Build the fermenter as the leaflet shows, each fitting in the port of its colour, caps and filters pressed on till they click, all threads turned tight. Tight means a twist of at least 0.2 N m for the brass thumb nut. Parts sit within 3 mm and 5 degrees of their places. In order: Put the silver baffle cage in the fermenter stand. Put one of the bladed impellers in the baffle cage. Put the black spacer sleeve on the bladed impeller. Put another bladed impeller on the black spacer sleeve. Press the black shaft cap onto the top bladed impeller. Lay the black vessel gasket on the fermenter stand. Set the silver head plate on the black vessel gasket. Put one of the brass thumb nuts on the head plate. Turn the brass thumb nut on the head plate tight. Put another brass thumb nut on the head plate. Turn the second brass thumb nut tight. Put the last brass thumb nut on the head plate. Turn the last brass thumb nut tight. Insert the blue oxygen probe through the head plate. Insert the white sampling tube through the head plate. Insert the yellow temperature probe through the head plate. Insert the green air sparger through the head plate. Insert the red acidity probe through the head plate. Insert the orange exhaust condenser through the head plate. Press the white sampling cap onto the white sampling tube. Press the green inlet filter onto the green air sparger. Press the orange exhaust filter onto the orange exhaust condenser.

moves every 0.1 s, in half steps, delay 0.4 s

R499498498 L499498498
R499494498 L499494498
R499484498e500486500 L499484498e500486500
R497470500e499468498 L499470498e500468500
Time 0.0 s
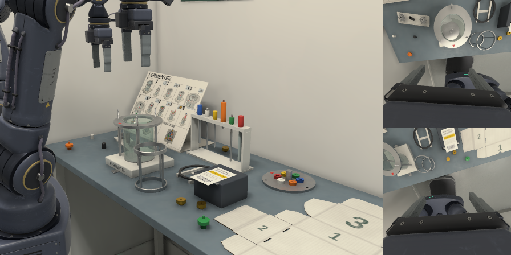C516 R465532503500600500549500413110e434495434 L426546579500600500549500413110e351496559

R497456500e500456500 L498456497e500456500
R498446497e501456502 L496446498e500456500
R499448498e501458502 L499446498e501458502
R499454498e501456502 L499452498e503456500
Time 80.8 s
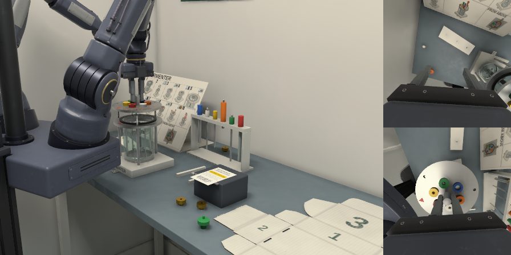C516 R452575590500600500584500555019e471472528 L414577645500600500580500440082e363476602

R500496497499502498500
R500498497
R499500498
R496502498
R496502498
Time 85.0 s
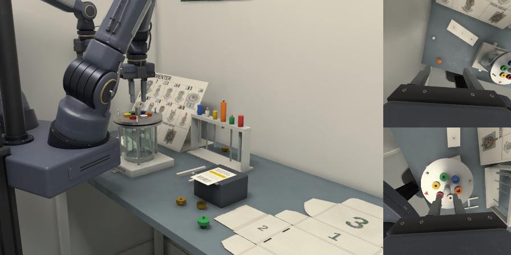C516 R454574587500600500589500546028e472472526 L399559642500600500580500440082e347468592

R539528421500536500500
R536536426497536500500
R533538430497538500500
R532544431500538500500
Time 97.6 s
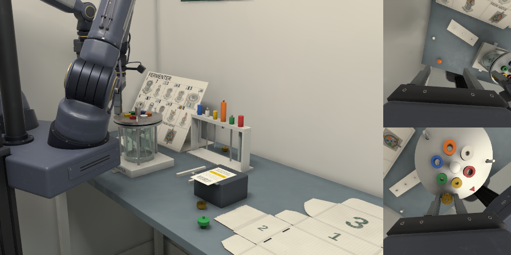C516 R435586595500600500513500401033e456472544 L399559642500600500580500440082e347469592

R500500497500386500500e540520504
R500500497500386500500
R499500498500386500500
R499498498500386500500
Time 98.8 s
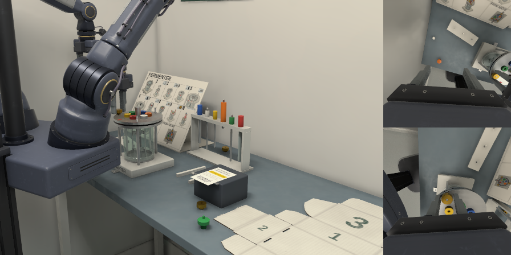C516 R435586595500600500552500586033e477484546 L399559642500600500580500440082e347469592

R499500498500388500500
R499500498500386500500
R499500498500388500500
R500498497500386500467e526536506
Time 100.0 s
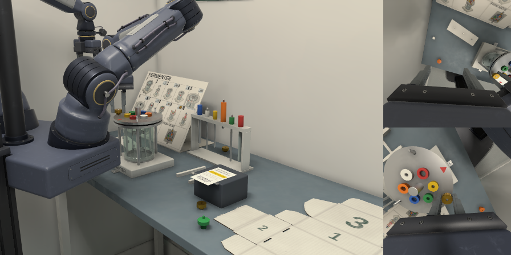C516 R435586595500600500403500477026e493501549 L399559642500600500580500440082e347469592

R500500497500546500500
R500500497500592500500
R500500497499612498500e480472497
R500500497499616498500
R500500497500614500500
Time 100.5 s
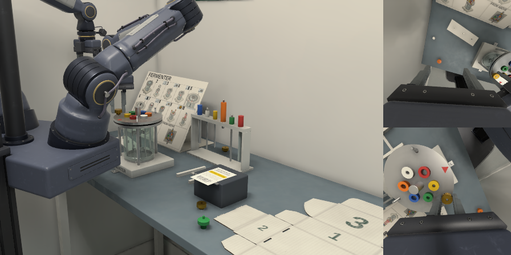C516 R435586595500600500402500478026e493501549 L399559642500600500580500440082e347469592

R500500497500616500500
R500500497499616498500e476474497
R500500497499614498500
R500500497499612498500
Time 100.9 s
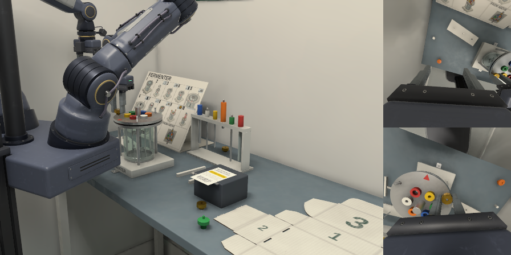C516 R435586595500600500416500554026e489495548 L399559642500600500580500440082e347468592

R500500497499614498500
R500500497500616500500
R500500497500614500500e473480497
R500500497500612500500
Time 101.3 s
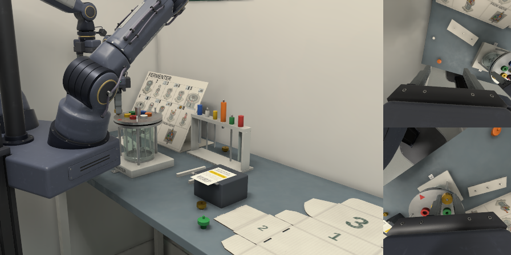C516 R435586595500600500482500598026e484489547 L399559642500600500580500440082e347468592

R500500497500614500500
R500500497499616498500
R500500497500614500500
R500500497500614500500
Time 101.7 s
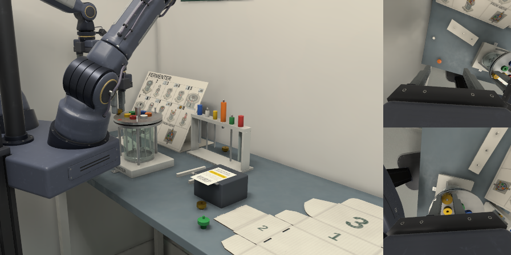C516 R435586595500600500561500580026e477483546 L399559642500600500580500440082e347469592

R500500497500616500500e473486500
R500500497500612500500
R500500497500614500500
R500500497500614500500
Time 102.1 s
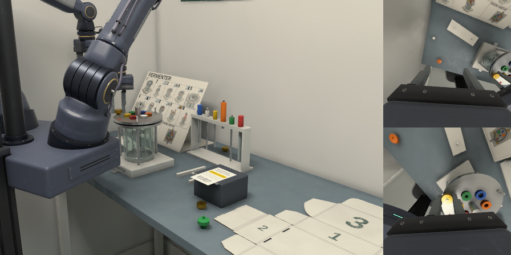C516 R435586595500600501600500509026e470479545 L399559642500600500580500440082e347469592

R500500497500614500500
R500500497500616500500
R500500497500612500510
R500500497500614500507
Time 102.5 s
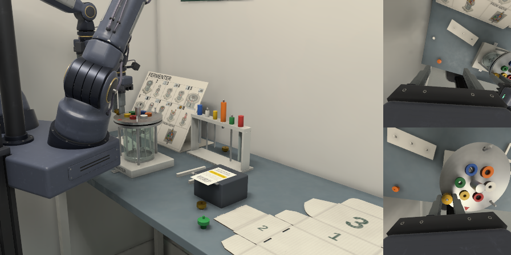C516 R435586595500600500574500433026e464475544 L399559642500600500580500440082e347469592

R500500497500608500500e471492501
R500500497500566500500
R499500498500526500500
hold
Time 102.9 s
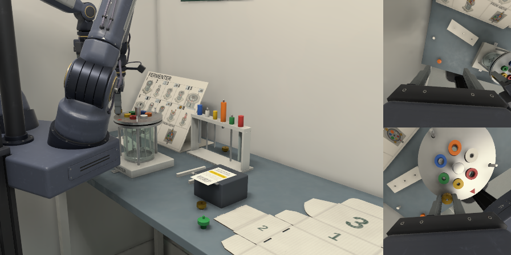C516 R435586595500600500500500400026e456472544 L399559642500600500580500440082e347469592

R499498498500492500500
R500498497500454500500
R502498499500412500500
R502500499500392500500
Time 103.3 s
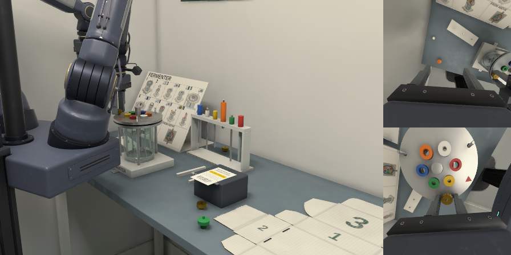C516 R435587595500600500461500408033e452471544 L399559642500600500580500440082e347468592

R499500498501388502500
R498498497501386502500
R499498498500386500500e541516503
R500498497500388500500
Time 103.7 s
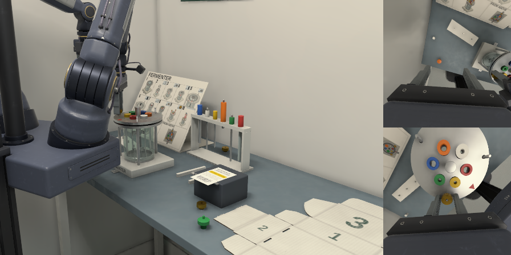C516 R435587595500600500502500400033e455472544 L399559642500600500580500440082e347468592

R500500497500384500500
R499500498500388500500
R499500498500386500500
R499500498500386500500
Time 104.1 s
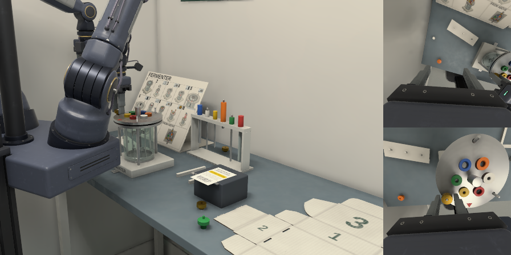C516 R435587595500600500575500434033e462474544 L399559642500600500580500440082e347468592

R500498497500388500500
R499498498500388500500e536524506
R499500498500388500500
R500500497500388500500
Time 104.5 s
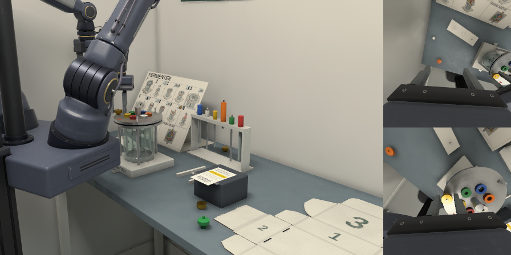C516 R435587595500600500599500510033e469478545 L399559642500600500580500440082e347468592

R500500497500388500500
R499498498500388500500
R499498498500388500500e532530507
R499500498500386500500
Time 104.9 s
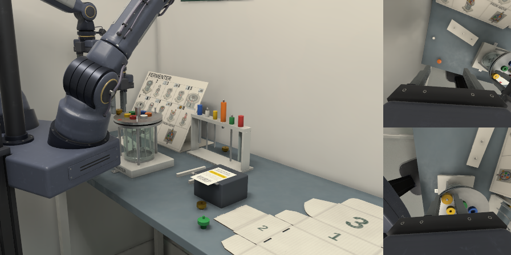C516 R435587595500600500561500579033e476483546 L399559642500600500580500440082e347468592

R500500497500388500500
R499498498500386500500
R499498498501386502500
R499500498501388502500e528536505
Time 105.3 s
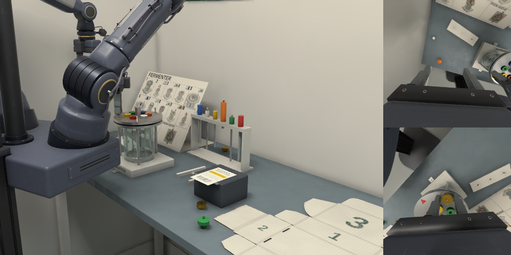C516 R435586595500600500483500599033e482488547 L399559642500600500580500440082e347468592

R500500497500386500500
R499500498500388500500
R499498498500388500467
R499498498500388500500e523536508
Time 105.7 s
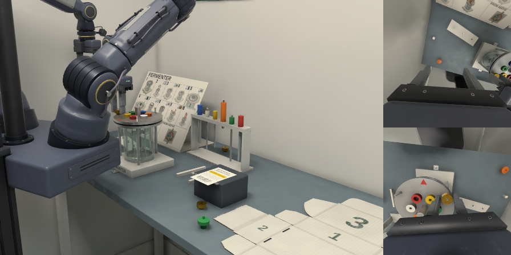C516 R435586595500600500416500555033e487494548 L399559642500600500580500440082e347468592

R499500498500392500500
R499500498500430500500
R500500497500474500500
hold
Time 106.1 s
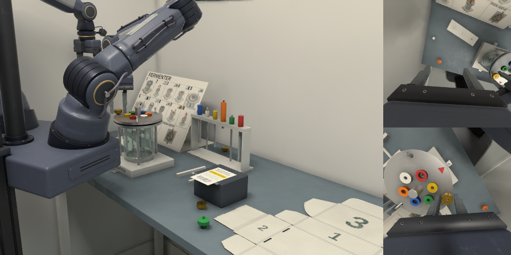C516 R435587595500600500403500477033e492500549 L399559642500600500580500440082e347469592

hold
hold
hold
R500500497500546500500
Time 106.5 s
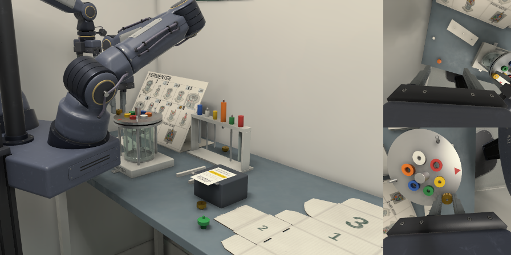C516 R435586595500600500420500439025e495505550 L399559642500600500580500440082e347468592

R500500497500592500500
R500500497500612500500e484472494
R500500497500612500500
R500500497500614500500
R500500497500614500500
R500500497500614500500e478474496
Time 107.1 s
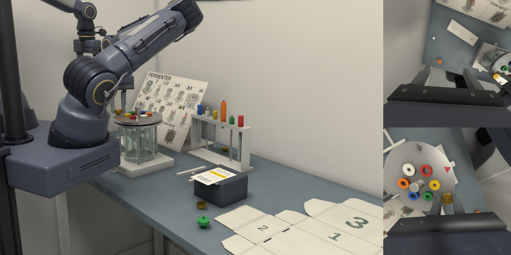C516 R435587595500600500403500477025e493502550 L399559642500600500580500440082e347468592

R500500497500614500500
R500500497499614498500
R500500497499612498500
R500500497500614500500
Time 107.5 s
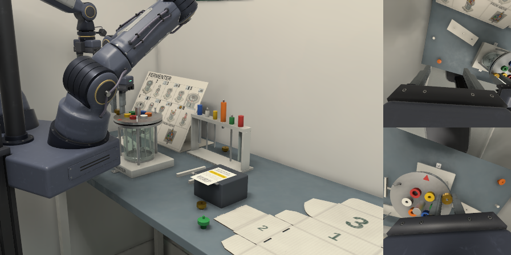C516 R435587595500600500417500555025e489495548 L399559642500600500580500440082e347468592

R500500497500612500500e476478497
R500500497499612498500
R500500497499614498500
R500500497500614500500
